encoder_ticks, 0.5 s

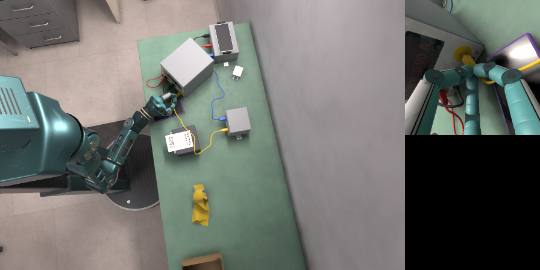R joints -56 -24 109 61 27 118, 360 247 42, 72 45 -54, -45 -29 -84, 0, tips 0 -7 151, 9 5 152, -7 4 152. Torso joints 657. Base. Camera 419 -197 1253, 4 19 -98, 98 -19 0
1412,1773,3285,2745,2353,3391,0,0,-7,151,9,5,152,-7,4,152,657,0,0,2048

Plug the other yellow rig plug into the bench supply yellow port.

1434,1801,3274,2749,2328,3384,0,0,-5,150,4,2,149,1,0,148,657,0,0,2048
